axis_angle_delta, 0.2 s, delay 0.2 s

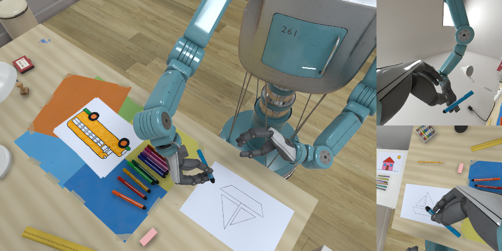R 574 -125 190, -40 75 -53, 58 -25 -78, 6, tips 15 35 125, 21 55 126, 4 56 126. L 467 -58 205, 54 -81 -22, 16 35 -92, 34, tips 15 -22 124, 21 -71 125, 4 -71 125. Camera 850 -40 875, -49 -23 -84, -40 92 -2

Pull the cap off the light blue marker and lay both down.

right position: -0.8 4.1 2.8; rotation: 0.73 0.60 -0.32 15.4; gripper: 0.0; thumb: 0.1 0.8 -0.3; index: 0.0 -0.5 -0.2; middle: 0.0 -0.4 -0.2
left position: 0.7 -1.0 -0.3; rotation: 0.46 0.80 0.39 0.2; gripper: 3.4; thumb: 0.0 0.0 0.0; index: 0.0 0.0 0.0
